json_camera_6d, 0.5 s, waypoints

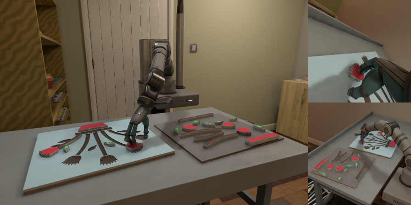R -52 128 682, 1 97 24, -63 19 -75, 49, tips 12 9 105, 18 70 105, 3 71 105. Base. Camera 329, -2 -97 -24
{"arm": {"position": [-0.052, 0.128, 0.682], "rotation": [0.779, 0.138, -0.612, -0.627, 0.194, -0.754], "gripper": 0.049, "thumb": [0.012, 0.009, 0.105], "index": [0.018, 0.070, 0.105], "middle": [0.003, 0.071, 0.105]}, "base": [0.000, 0.000, 0.000]}

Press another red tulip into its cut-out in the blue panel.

{"arm": {"position": [-0.051, 0.141, 0.687], "rotation": [0.779, 0.139, -0.612, -0.627, 0.196, -0.754], "gripper": 0.049, "thumb": [0.012, 0.008, 0.105], "index": [0.017, 0.070, 0.105], "middle": [0.003, 0.071, 0.105]}, "base": [0.000, 0.000, 0.000]}
